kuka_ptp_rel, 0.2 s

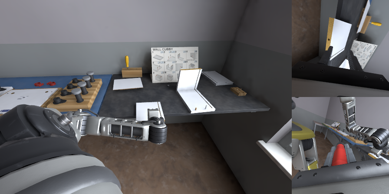R joints 18 41 -69 112 139 -47 38, 181 41 892, -35 93 9, 80 25 54, 27. L joints 19 50 -49 121 -14 -103 5, 426 354 869, 57 66 -49, 32 37 87, 45. Torso joints 409. Base. Head 46 35. Camera 102 63 1299, 57 58 -58, 71 -70 0

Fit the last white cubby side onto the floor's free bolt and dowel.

R: GRIP(16.7)
L: PTP_REL {A1 -2.08, A2 -4.61, A3 -8.41, A4 -10.28, A5 -19.14, A6 0.56, A7 7.40}
